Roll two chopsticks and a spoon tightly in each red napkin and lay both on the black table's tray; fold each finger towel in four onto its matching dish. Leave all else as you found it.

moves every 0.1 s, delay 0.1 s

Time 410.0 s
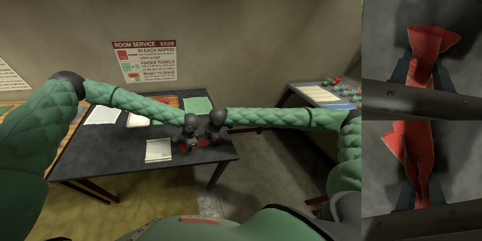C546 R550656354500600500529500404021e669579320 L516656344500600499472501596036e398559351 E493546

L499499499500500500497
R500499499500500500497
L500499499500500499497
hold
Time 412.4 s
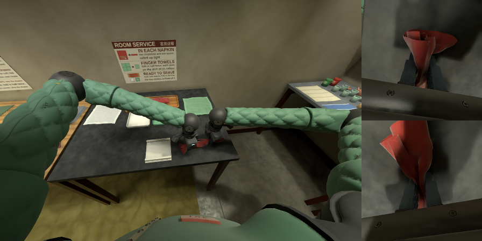C546 R550656354500600500528500404013e669579320 L516656344500600499472501596017e398560351 E493546

hold
hold
hold
hold
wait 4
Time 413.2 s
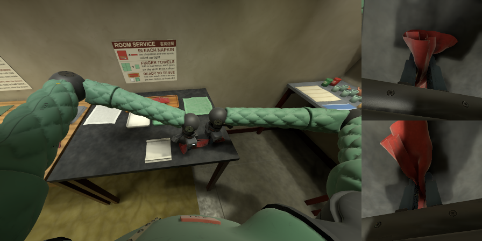C546 R550656354500600500528500404013e669579320 L516656344500600499472501596017e397560351 E493546

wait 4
R499499498
Re497497503
hold
hold
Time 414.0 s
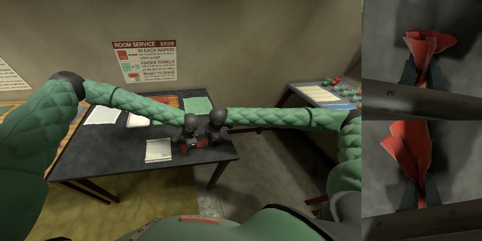C546 R550656354500600500528500404013e669578320 L516656344500600499472501596017e397560351 E493546

hold
hold
hold
hold
hold
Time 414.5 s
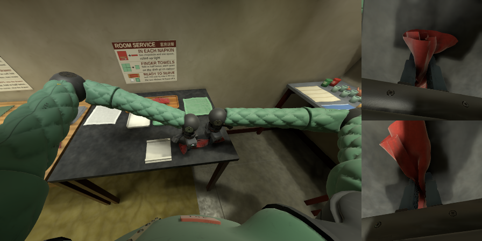C546 R550657354500600500528500404013e669578320 L516657344500600499472501596017e398560351 E493546

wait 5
R499495499500500500497 L500494500501500500497
R499490499 L500489500
R499483499 L499483500
R498479499 L497479502501500500497
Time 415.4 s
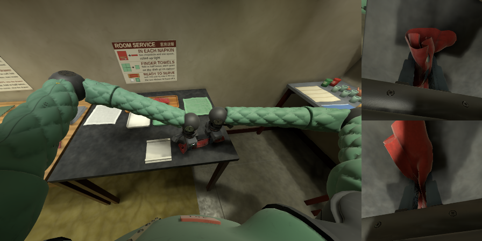C546 R550654354500600501528501404013e669578320 L516655344500600499472501596018e398559351 E493546

R494477505 L494477504501501500497
R489477510500501499497 L489477510
R484482514499502499500 L484481516500502500497
R482485516500502500500 L481484519500502500497e484488494
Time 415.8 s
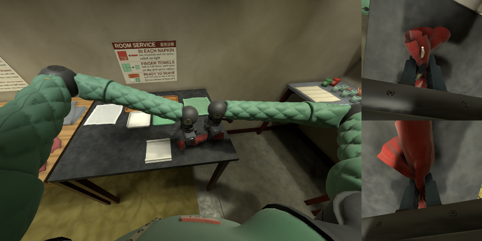C546 R547646357501600500527500404012e668575322 L513646347500600500473500596016e394554350 E493546

R481486516500502500500 L481487519501503500500e484488493
R482486516500503500500 L481486519501503500497e485489493
R481487515500503500500 L481487519500503500500
R480488517 L480487520500503500497
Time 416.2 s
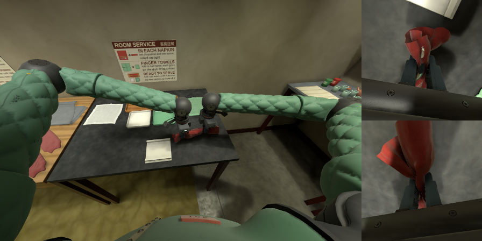C546 R540641364500600500523500403012e662575329 L506641355500600500477500597016e387548347 E493546

R479490517500502500500 L479490519
R479491517500502500500 L479491519500502500497
R479493516499502500500 L478493519499502500500
R478494517 L478494519499502500500
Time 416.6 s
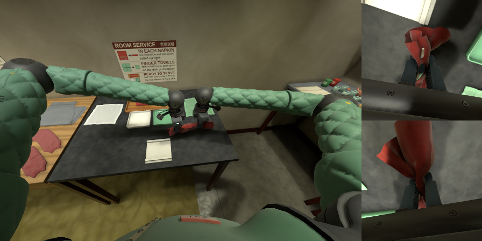C546 R532637371500600500520500402012e654575337 L498637364500600499480501598016e380546343 E493546

R477496517498501500500e475500521 L478496518499501499500e485500493
R477497516498501499500e475502520 L477497518499501499500
R477498516499501499500e474503519 L477498518498501500500
R477499516498501500500 L477498518498502500500
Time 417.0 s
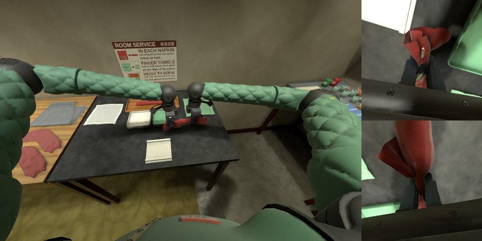C546 R523636379501600497518497402012e645575344 L489636372501600497482503598016e373544339 E493546

R478499516498501500500 L478498517498501499497
R477499516498501500500 L477499517499501499500
R476498516499501499500 L477499518499501500500
R477498516499501499500 L477499518499501500500
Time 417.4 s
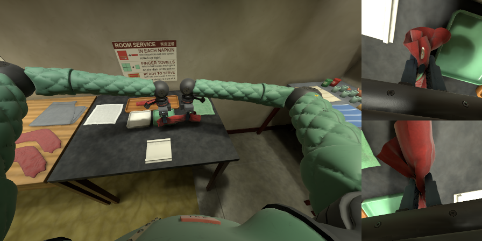C546 R515636386501600494517494402012e635576351 L480636379501600494484506598016e368545335 E493546

R477498517499501500500 L477498518498501500500
R477498517498501500500 L477498517498501500500e494503496
R477498517498501500500 L477498518498501500500e497502498
R477498516498501500500 L477498518499501500500e497504498
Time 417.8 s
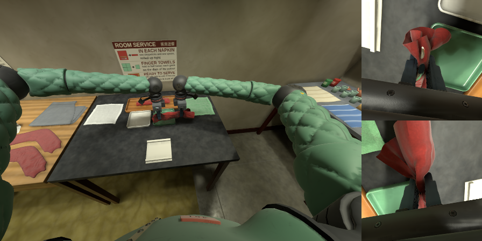C546 R505637393502600491515491402012e625577356 L470636387501600491485509598016e364546332 E493546

R478499516499501500500 L478499518499502500500e497506498
R478499517499501500500 L477499518499502500497e497506498
R478498517499501500500 L478498518498501500500e500504500
R477497517498501500500 L477497518498501500500
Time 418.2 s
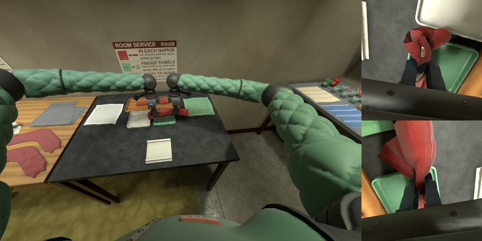C546 R496637400502599489513488402012e615578361 L461637395502599488487512598015e362547330 E493546

R478499516498501500500 L478499518498501500500
R478497517498501500500e465499511 L477497519499501500497
R478499517 L478499517499501500497
R478500517499501499500 L478499518499502500500
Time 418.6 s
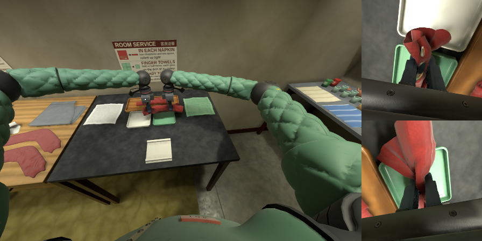C546 R487636408502599485512485402012e604577365 L452636403502599485488515598015e360546329 E493546

R480501517498501499500 L478500519498502500500
R481501517498501500500 L479500519498501500500
R482502518497501500500 L481502519496501500500e511509509
R483503519495500500500 L483503518495501499497e514510512
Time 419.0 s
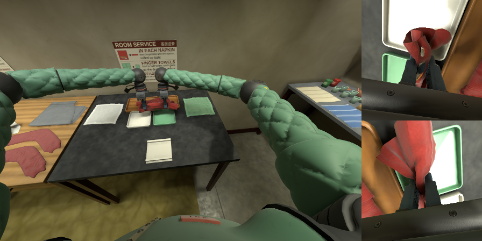C546 R478637415502598482510482402012e592577368 L443637411502598482490518598015e360548329 E493546

R484504519493500499500 L483504519494500499500e517511513
R484507519493500499500 L483506519494500500500e520515515
R484506521493500499500 L483505520493500500500e524515518
R484506520494500500500 L484505519493500500500e525514517
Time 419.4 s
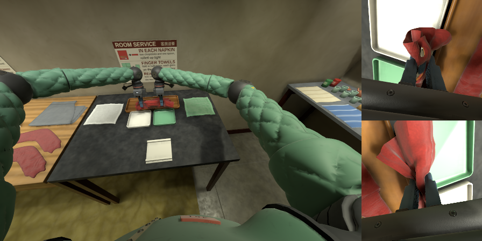C546 R471640424504596473510473404012e578578370 L436639419504596473490527596015e364550331 E493546

R486505518494500500500 L485505518494501500500
R488503515495500499500 L488503515495501500500
R491505510496500499500 L491504510496500500500
R495501507 L494501507498500500500
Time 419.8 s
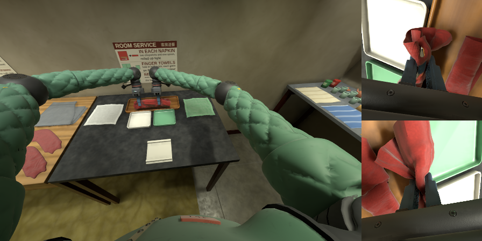C546 R465644431504593464509464407012e563579370 L430644426504593464491536593015e371555336 E493546

R498499503 L498499503
R501498500500500500500
R501498499 L501498499
hold
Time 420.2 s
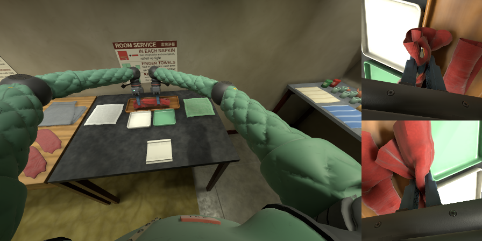C546 R464644432504593463510463408012e558580369 L429644428505593463491537592015e373556337 E493546

hold
hold
L501498499500501500497
hold
hold
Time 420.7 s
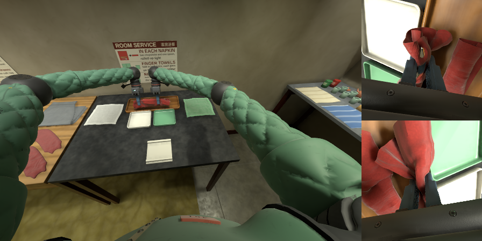C546 R464644432505593463510463408012e558580369 L428644428504593463491538592015e373557337 E493546

hold
hold
hold
L501498499500500500500
hold
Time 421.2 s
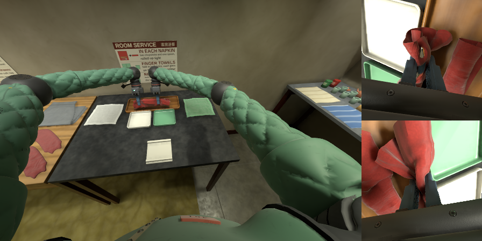C546 R464644432505593463510463408012e558580369 L428644428504593463491537592015e373557337 E493546

R501499499 L501499499
R501501499 L501500499
R501502499499500500500 L501502499
R501503499 L501503499499501500500
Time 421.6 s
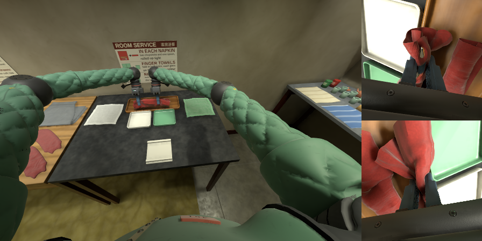C546 R464645432505593463510463408012e558580369 L428645428505593463491538592015e373557337 E493546

R501505499499500500500 L501504499
R502506499499500500500 L501505498499500500500
R502506499498500500500 L501505498499500500500
R502505499 L501505499
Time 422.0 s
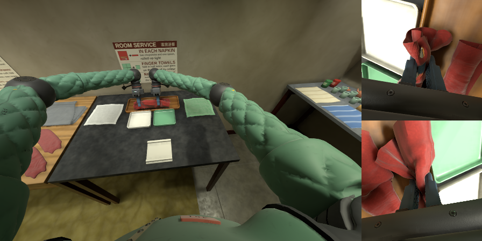C546 R464648432505592461510461408012e556581369 L428647428505592461491539592015e374559338 E493546

R501505499498500500500 L501505499498501500500
R501505499498500499500 L501505499497501500500
R501506500497500499500 L501505500497500500500
R501505500497500500500 L500505500497500500500
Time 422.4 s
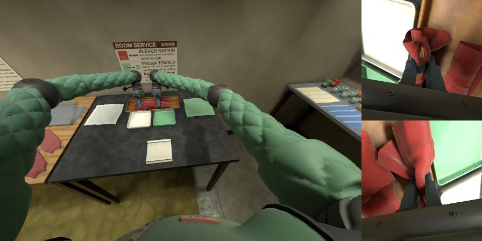C546 R464650433505591459509458410012e554583368 L428650428505591458491542590015e376561339 E493546

R501505501496500500500 L501505501496501499500
R501504501496500499500 L501503502496501499500
R501503502496500499500 L500502502497500500500
R501501501497500500500 L500501502497500500500
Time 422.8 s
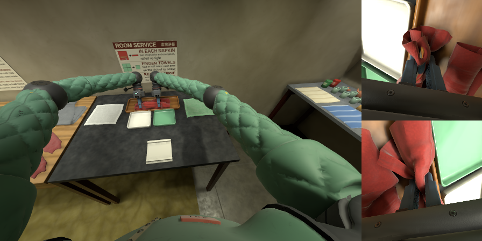C546 R464653434506588453509453412012e549584367 L428653429505588453491547588015e380564341 E493546

R502500501498501500500 L501500501
R502500500 L501500500498501500500
R501499499499500500500 L500499500
hold
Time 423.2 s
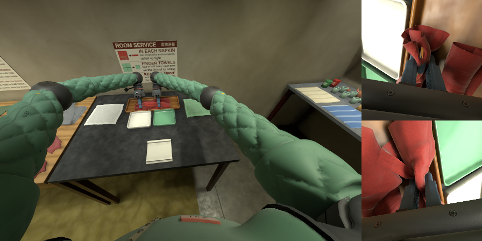C546 R464654434506587451509450414012e545584367 L428654430506586450492550586015e384566342 E493546

hold
hold
hold
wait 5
R501497497500500500507 L501497497500500500510
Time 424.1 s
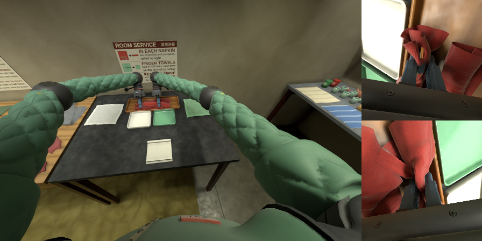C546 R464654435506587450509450414012e544584366 L428654430506586450492550586015e384566342 E493546

R502496496500500500518 L501496496500500500518
R502495495 L501495495
R502494495 L501493496500500500509
R500492498 L501491499e514502507
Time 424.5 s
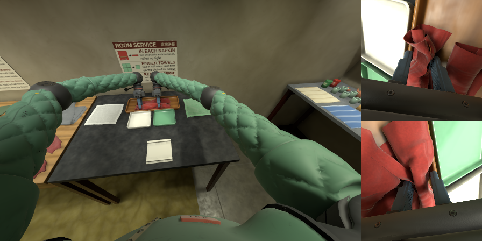C546 R464653434506587450509450414030e545584367 L428653429506586450492550586035e383566342 E493546

R500489501 L501490502
R500489503 L500489504
R501489503500500500503 L500489504
R501490502 L500489504
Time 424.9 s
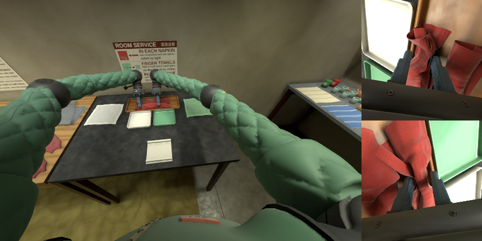C546 R463649435506586450509450414030e545583367 L428649431506586450492550586035e383563342 E493546

R501489502 L501489503501500500503
R501489502501500500500 L501488503
R501488502 L501488502501500501500
R501488501502500501500 L501489501502500501500
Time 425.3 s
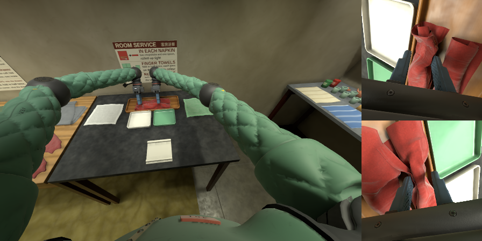C546 R463646437506587451509450414033e543581367 L428645432506587451492550586038e384562343 E493546

R501488500503500501503 L501488500503500501500
R502488499504500501500e490493501 L500488500503500501500
R501488499504500501500 L500488500504500501500
R501488499503500501500 L501488499504500500500
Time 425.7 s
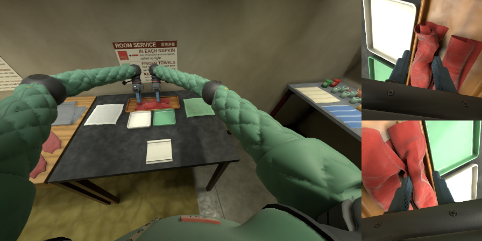C546 R463642437505589454509454412036e546578368 L428641433505589454491546588038e382559342 E493546

R501489499503500501500 L501488499503499500500
R501489499503500500500 L501489500503499501500
R501491499503500500500 L501491500e510500505
R501493499 L501492499502500500500e510499506
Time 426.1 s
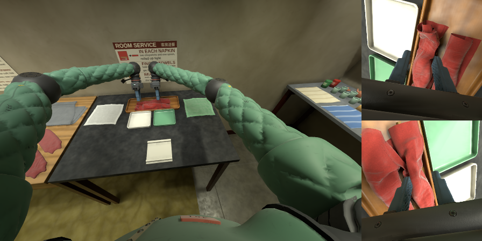C546 R463638438505591458509458410036e550576369 L428637433505591458490542590038e379556341 E493546

R501494499501499501500 L501494499e511503506
L501495499501500500500e511507506
hold
L501498499
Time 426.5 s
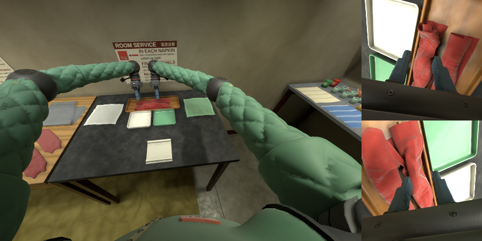C546 R463636438504591460510459409036e551575370 L428636433505591460490541591038e378554340 E493546

hold
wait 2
R503498498 L502497498
R504498498
R503498498 L502498498
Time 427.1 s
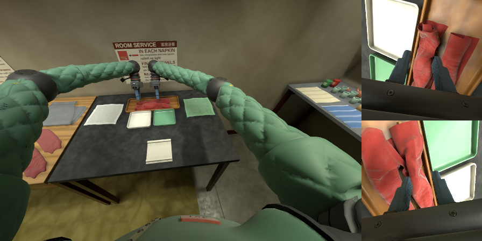C546 R463636438505591460510459409036e552575370 L428636433505591460490541591038e378554340 E493546

L502498499
hold
L501498499
R503498498 L503498498
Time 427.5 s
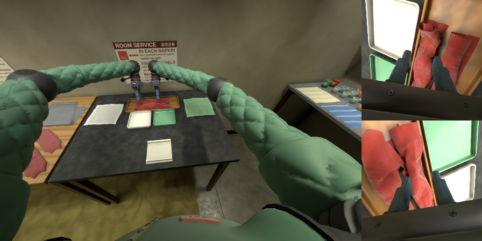C546 R464636438505591460510459409036e552575370 L428635433505591460490541591038e378554340 E493546

R508498498501500500500 L508498499501500500500
R516497499502500500500 L515497500502500501500
R524497500503501500500 L523497500503500501500
R531496500504501501503e523500501 L529496500504500501503e518504511
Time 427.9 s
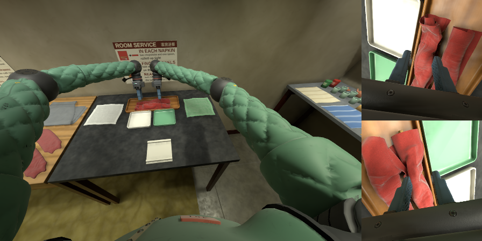C546 R468636438505592461510461408036e556575370 L432635433504592461490539591038e379554341 E493546

R536496500505500501500e528499501 L534496500505500501500e520503512
R539495501505500501504e530499500 L538495501506500500500e523503512
R540496501505500501500 L540497500505500500500e525505513
R540496501505500501500 L539497501505500500500e526505513
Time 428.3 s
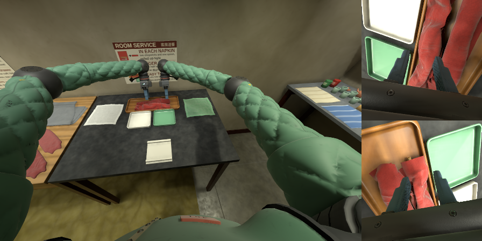C546 R482635438504595468510468406040e573574370 L446634434504595468490532594041e382552343 E493546

R540495501505500500500 L539497501505500501500
R540495501505500500503 L539495501506500501500
R541496500505500501500 L539497500506500501503
R541497500505500501500 L540497501506500500500e529503513
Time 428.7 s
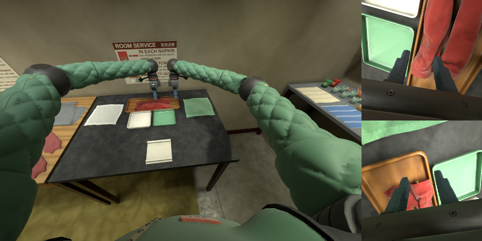C546 R498634439503597475511475404043e590574368 L461634435502597475489525596041e388551346 E493546

R540497500505500500500 L539498501505500500500
R540498500505500500500 L539498500505500500500
R540499500505500501500e528501492 L538499499505500501500
R539500500505500501500e527501491 L537499500505500501500e531506511
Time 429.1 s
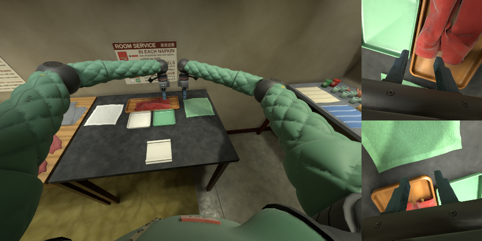C546 R514634439502598482511482402043e606574364 L477634435502598482489518598044e395551349 E493546

R539500500505500500500e526501490 L539500500505500500500e532505511
R538501499505500500500e524503489 L538501500505500500500e532506511
R539502499505500500500e525502488 L537504498505500500500e531509511
R538502499505500500500 L538503499505500500500e532509510
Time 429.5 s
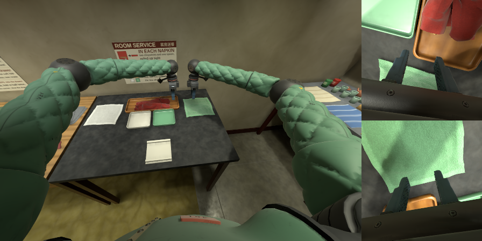C546 R531634440501599490511489401043e621572359 L493635436501599489489511599044e405549352 E493546

R538502499505500501500 L538503499505500500500e535508509
R538503498504500501500 L538503499505500501500
R540503499505500500500 L538503498505500501500
R536505499504500500500 L536505499505500500500
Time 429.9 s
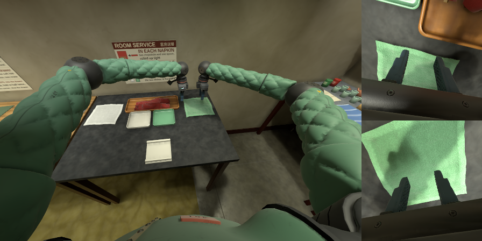C546 R547636440500600496511496401043e634571352 L509636436500600496489504599044e415549355 E493546

R529510500503500500500 L528510499504500500500
R519514499502500500500 L519514500
R510514499 L510514500
R505510500 L506511499e517513501
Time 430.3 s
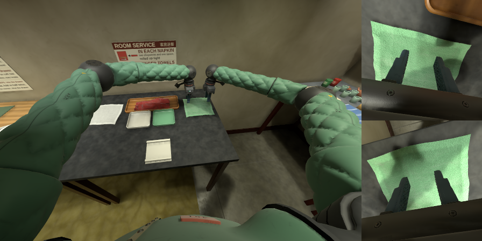C546 R557641440500600500511500401043e642573346 L519641436499600500489500599044e424552357 E493546

hold
R500499498 L499499499
hold
hold
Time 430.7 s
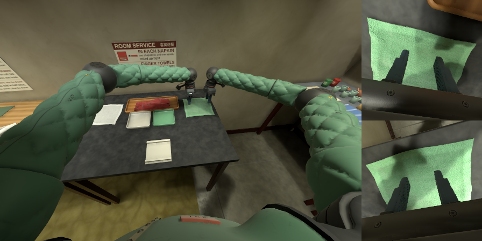C546 R558644440500600500511500401043e643574345 L520644436500600500489500599044e426554357 E493546

hold
hold
R497499500 L498499499
R496498500 L497499499
hold
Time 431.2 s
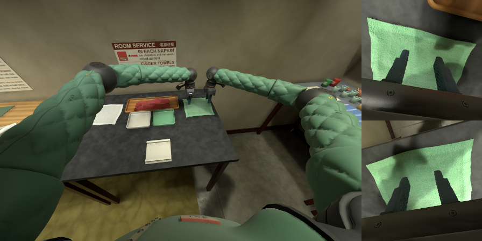C546 R558644440500600500511500401043e642575345 L520644436499600500489500599044e426554357 E493546

R499498499
hold
hold
R499500499 L499500499
R499503500 L499503499
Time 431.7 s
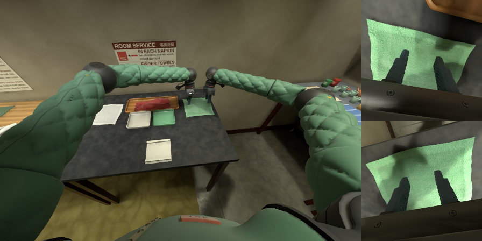C546 R558644440500600500511500401043e642575346 L520644436499600500489500599044e426554357 E493546

R500506500 L499506499
R500509500500499500500 L500508499501499499500
R500511501 L501511499
R500513501500499500500e489507506 L501513499
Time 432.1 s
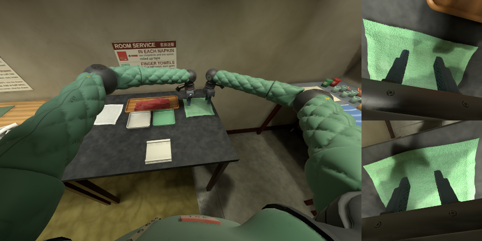C546 R558647441500600500512500401043e642576346 L520647436500600500488500599044e426556357 E493546

R500513501500499500500 L500514499500499500500
R499513500 L500513498
R499512499 L500511498
R499511499 L500510499
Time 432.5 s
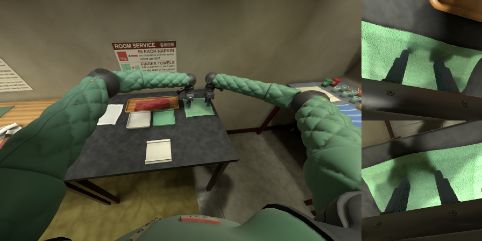C546 R558654441500600500513500401043e640578346 L521654436500600500487500599044e427560357 E493546

R500507499 L499508499
R499504499 L499505499e513509501
R499501499 L499501499
hold
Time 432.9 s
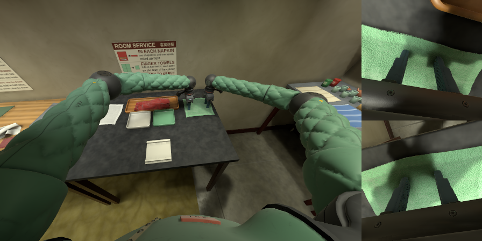C546 R558657441500600500513500401043e640579346 L520657437500600500487500599044e428562357 E493546

hold
hold
hold
R500498499
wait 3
